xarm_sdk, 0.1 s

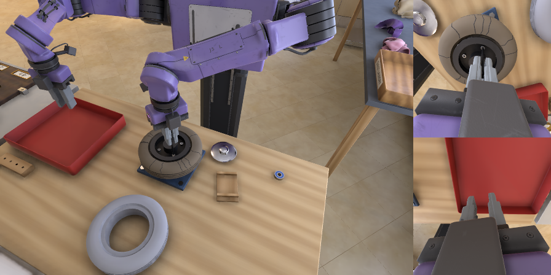R 431 -420 172, 0 0 -100, 0 -100 0, 25. L 483 -63 152, 0 0 -100, 69 -73 0, 8. Base. Camera 898 123 637, -67 -13 -73, -22 98 2
right.set_servo_cartesian([430.9, -420.0, 171.9, 180.0, 0.0, 0.2])
right.set_gripper_position(222)
left.set_servo_cartesian([483.4, -63.1, 152.2, -179.9, 0.2, 43.4])
left.set_gripper_position(73)
base.move(0.0, 0.0, 0.0)

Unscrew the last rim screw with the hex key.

right.set_servo_cartesian([431.1, -419.9, 171.6, 179.9, 0.1, 0.2])
left.set_servo_cartesian([482.7, -59.9, 152.1, -179.8, 0.2, 5.4])
left.set_gripper_position(0)
base.move(-0.1, 0.0, 0.0)
